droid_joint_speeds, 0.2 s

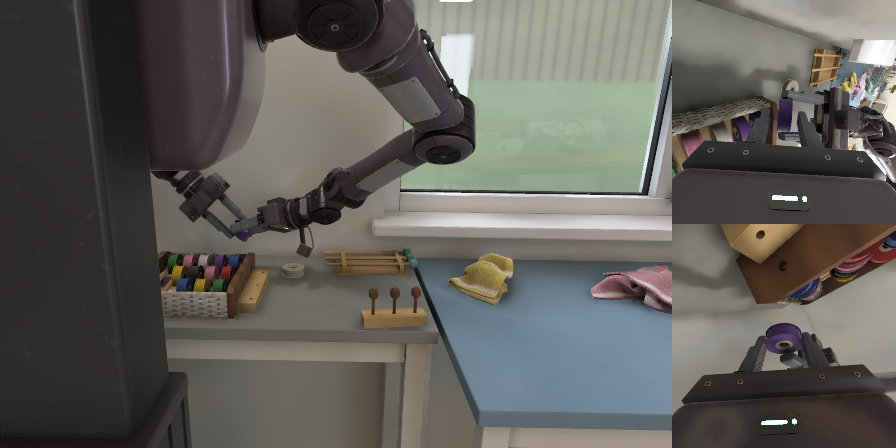R joints 51 38 -84 73 -13 30 68, 566 -17 109, 25 91 -34, -86 37 35, 50. L joints 77 27 -107 68 -31 30 -40, 568 1 115, -1 -71 -70, -2 -70 71, 38. Torso joints 800. Camera -468 -228 411, 96 0 -27, 0 -100 1

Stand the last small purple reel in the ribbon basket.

[0.00, 0.00, 0.00, 0.00, 0.00, 0.00, 0.00, 0.63, 0.00, -0.01, 0.00, -0.01, 0.00, 0.01, 0.00, 1.00, 0.000]
